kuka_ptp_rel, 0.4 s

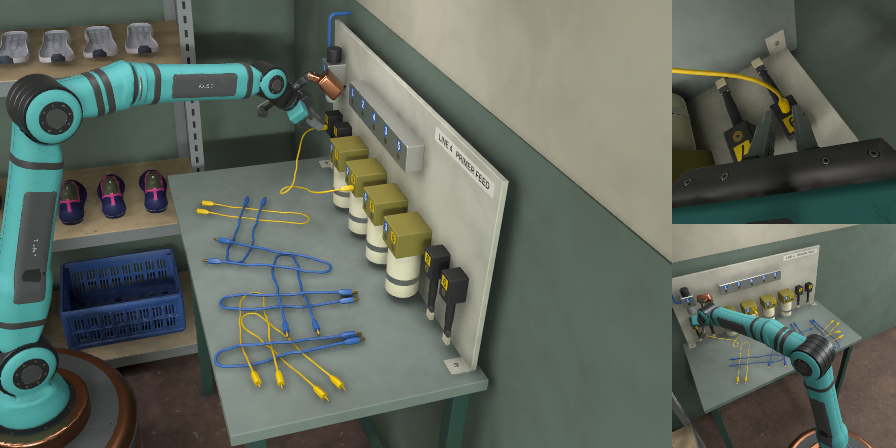R joints -20 12 90 -3 32 32, 888 294 169, 69 22 -69, 4 94 34, 22. Camera 278 -1407 983, 31 79 -53, 93 -35 2

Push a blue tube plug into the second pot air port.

PTP_REL {A1 6.43, A2 -5.74, A3 0.60, A4 25.11, A5 13.32, A6 -40.93}
